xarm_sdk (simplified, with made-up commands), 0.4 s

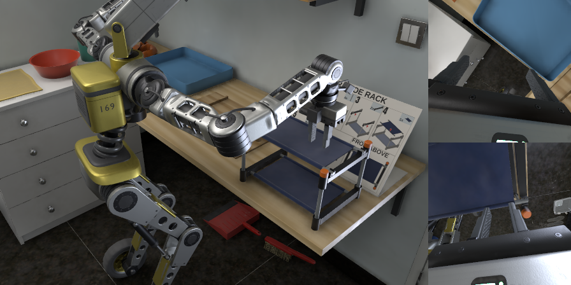R 372 -524 259, 5 0 -100, 20 -98 1, 34. L 344 593 262, 18 23 -96, 55 -83 -10, 110. Base. Camera -345 -1169 859, 43 72 -55, 85 -52 -1
right.set_servo_cartesian([372.1, -523.6, 259.1, 179.4, -3.0, 11.3])
right.set_gripper_position(264)
left.set_servo_cartesian([343.8, 592.6, 262.4, -174.3, -16.3, 31.8])
left.set_gripper_position(850)
base.move(0.0, 0.0, 0.0)

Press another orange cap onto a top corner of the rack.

right.set_servo_cartesian([405.1, -434.0, 280.3, 179.2, -7.3, 13.2])
right.set_gripper_position(287)
left.set_servo_cartesian([343.7, 592.6, 262.1, -174.3, -16.3, 31.8])
